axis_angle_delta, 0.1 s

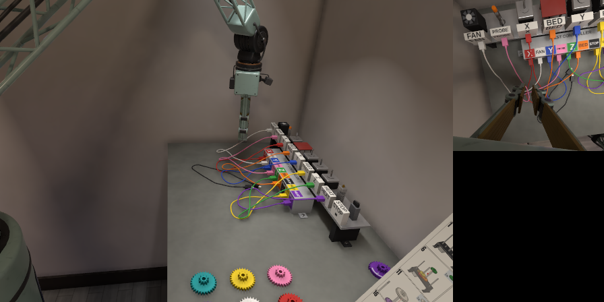R 889 -82 129, 3 -1 -100, -88 -47 -2, 20. Base. Camera -18 -588 573, 75 48 -45, 56 -82 8

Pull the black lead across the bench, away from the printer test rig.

position: -4.6 2.3 -0.1; rotation: 0.08 0.15 -0.99 9.1
base: 0.0 0.0 0.0
